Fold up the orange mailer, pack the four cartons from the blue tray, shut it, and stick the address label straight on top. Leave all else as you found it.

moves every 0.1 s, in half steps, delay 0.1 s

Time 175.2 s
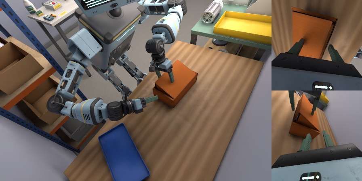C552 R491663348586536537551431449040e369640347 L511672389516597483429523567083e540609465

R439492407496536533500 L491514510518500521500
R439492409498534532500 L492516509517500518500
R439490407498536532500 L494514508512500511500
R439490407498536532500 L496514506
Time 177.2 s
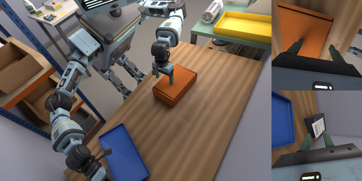C552 R456669251569551448540414469040e375640344 L509676391504600495428507569089e539613464

hold
hold
hold
R507524483500502500500 L500508500
R512546466 L501514502
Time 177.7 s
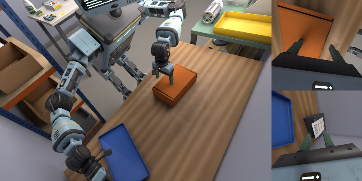C552 R456669250569550448540414469040e375640344 L509676391504600494428507569089e539613464

R519546464499502498500 L500516500
R521530468 L500514500
R523516473 L501514502
R526506476500500500482
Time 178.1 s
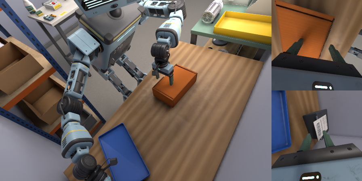C552 R460677243569550447539413469040e387646342 L509677391505600494428508568089e539614464

R518492485
R509482495
R501486497
hold
